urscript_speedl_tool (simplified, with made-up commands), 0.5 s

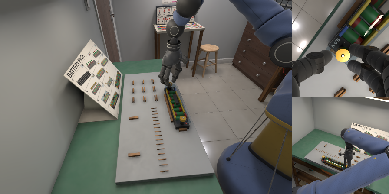R 114 419 630, 0 100 0, -77 0 -64, 26, tips 0 -25 177, 15 24 178, -15 24 178. Base. Camera 1332, -3 64 77, 100 5 0

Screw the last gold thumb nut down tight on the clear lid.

speedl(in_tool([-0.006, 0.005, 0.001, 0.01, 0.00, -1.77]), a=5)
rq_move(211)
set_thumb([0.000, 0.000, 0.000])
set_index([0.000, 0.000, 0.000])
set_middle([0.000, 0.000, 0.000])
set_base([0.000, 0.000, 0.000])
